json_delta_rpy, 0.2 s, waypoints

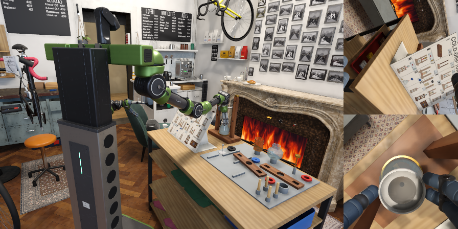R 789 -488 132, 4 -19 -98, -96 -28 1, 56, tips 0 -36 145, 12 36 147, -12 38 147. L 610 196 183, 57 -72 -40, -10 -54 84, 126, tips 0 75 145, 12 -74 147, -12 -74 147. Base. Camera -728 -709 657, 87 39 -31, 42 -91 2

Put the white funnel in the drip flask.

{"right": {"position": {"x": -0.5, "y": 0.3, "z": 10.7}, "rotation": {"roll": -0.7, "pitch": -0.2, "yaw": 0.0}, "grip": 0.56, "thumb": {"thumb_x": 0.0, "thumb_y": -7.8, "thumb_z": 0.0}, "index": {"index_x": 0.0, "index_y": 8.0, "index_z": 0.0}, "middle": {"middle_x": 0.0, "middle_y": 6.1, "middle_z": 0.1}}, "left": {"position": {"x": 0.0, "y": 0.2, "z": 0.1}, "rotation": {"roll": 0.1, "pitch": -0.1, "yaw": 0.0}}, "base": {"forward": 0.1, "left": 0.1, "turn_left": 0.0}}
